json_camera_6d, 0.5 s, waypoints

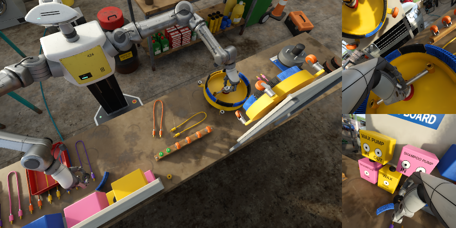R -408 300 807, 25 28 93, 53 76 -37, 15, tips 16 29 122, 18 72 124, 7 49 67, -11 47 60. L 379 -175 1128, 0 44 90, -50 -78 38, 23, tips 15 -29 134, 26 -68 136, 7 -68 135, -11 -47 60. Base. Camera 1024, 0 -44 -90
{"right": {"position": [-0.408, 0.300, 0.807], "rotation": [0.809, -0.587, -0.044, 0.532, 0.761, -0.372], "gripper": 0.015, "thumb": [0.016, 0.029, 0.122], "index": [0.018, 0.072, 0.124], "middle": [0.007, 0.049, 0.067], "ring": [-0.011, 0.047, 0.060]}, "left": {"position": [0.379, -0.175, 1.128], "rotation": [-0.869, 0.444, -0.221, -0.496, -0.781, 0.380], "gripper": 0.023, "thumb": [0.015, -0.029, 0.134], "index": [0.026, -0.068, 0.136], "middle": [0.007, -0.068, 0.135], "ring": [-0.011, -0.047, 0.060]}, "base": [0.000, 0.000, 0.000]}

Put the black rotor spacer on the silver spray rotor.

{"right": {"position": [-0.296, 0.228, 0.833], "rotation": [0.830, -0.553, -0.073, 0.489, 0.784, -0.383], "gripper": 0.000, "thumb": [0.017, 0.042, 0.119], "index": [0.020, 0.059, 0.119], "middle": [0.007, 0.049, 0.067], "ring": [-0.011, 0.047, 0.060]}, "left": {"position": [0.379, -0.174, 1.128], "rotation": [-0.869, 0.444, -0.220, -0.495, -0.781, 0.380], "gripper": 0.008, "thumb": [0.018, -0.050, 0.128], "index": [0.024, -0.057, 0.133], "middle": [0.006, -0.060, 0.132], "ring": [-0.011, -0.047, 0.060]}, "base": [0.000, 0.000, 0.000]}
